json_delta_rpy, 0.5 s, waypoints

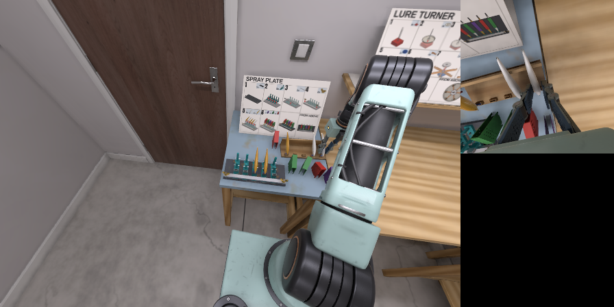R 590 -209 54, 1 0 -100, 12 -99 0, 23. Base. Camera -8 149 740, 57 11 -81, 19 -98 0

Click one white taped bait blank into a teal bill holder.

{"arm": {"position": {"x": 0.1, "y": 0.1, "z": 0.3}, "rotation": {"roll": -0.1, "pitch": 0.4, "yaw": -0.5}, "grip": 0.00}, "base": {"forward": 0.0, "left": -0.4, "turn_left": 0.0}}
